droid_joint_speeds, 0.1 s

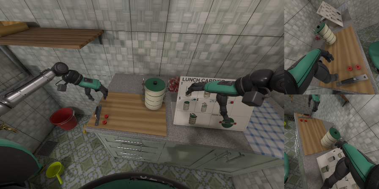R joints 138 80 -139 133 -90 48 -172, 376 -198 1182, 0 0 -100, 73 68 0, 96, tips 15 -33 109, 21 126 110, 3 127 111, -13 127 108, -30 122 87. L joints 25 64 -25 94 97 -71 -55, 447 317 1074, 0 -1 -100, -42 91 -1, 50, tips 15 -15 125, 24 -79 126, 6 -79 125, -10 -41 66, -22 -39 59. Torso joints 445. Base. Head 8 45. Camera 81 11 1507, 70 10 -71, 14 -99 0

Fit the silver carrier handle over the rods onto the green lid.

[0.00, 0.00, 0.00, 0.00, 0.00, 0.00, -0.01, 0.00, 0.000, 0.000, 0.000, 0.000, 0.000, 0.000, 0.000, 0.000, 0.000, 0.000, 0.000, 0.000, 0.000, 0.000, 0.000, -0.06, -0.05, -0.01, -0.38, 0.19, -0.29, -0.83, 0.49, 0.000, 0.000, 0.000, 0.000, 0.000, 0.000, 0.000, 0.011, 0.000, 0.000, 0.000, 0.000, 0.000, 0.000, 0.000, 0.000, 0.000, 0.000, 0.00, 0.00, 0.00]
